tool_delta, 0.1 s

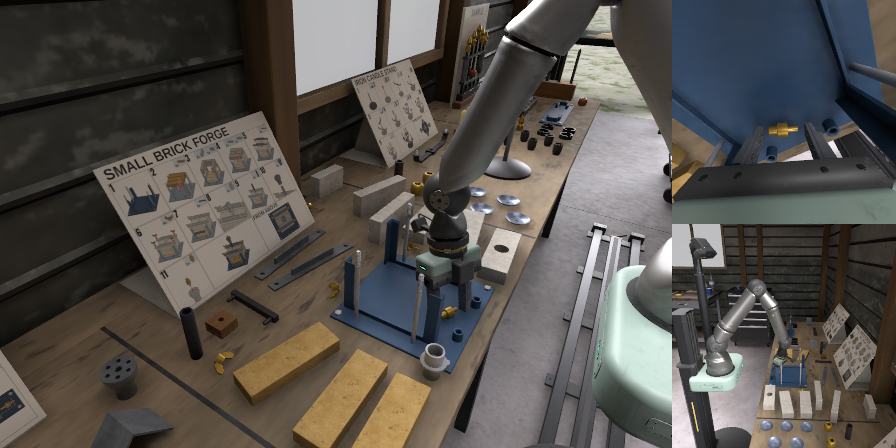R 209 533 575, 12 97 -19, 87 -1 49, 58. Base. Camera 556, 0 52 86, 100 0 0

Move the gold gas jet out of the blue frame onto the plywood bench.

R500500500500500500492
